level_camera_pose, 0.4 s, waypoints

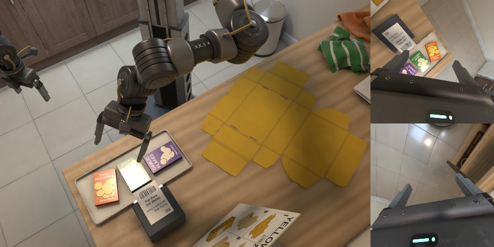R -577 830 689, 0 100 0, 94 0 -33, 110. L -207 713 397, -36 86 -35, -91 -25 33, 110. Base. Camera 1825, -4 83 55, 100 5 0
R356707422500600500594500467110 L448678349464586465409475533110 B500500500

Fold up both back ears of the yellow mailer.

R356707423500600500594500467110 L448678350464586465409475533110 B570500500
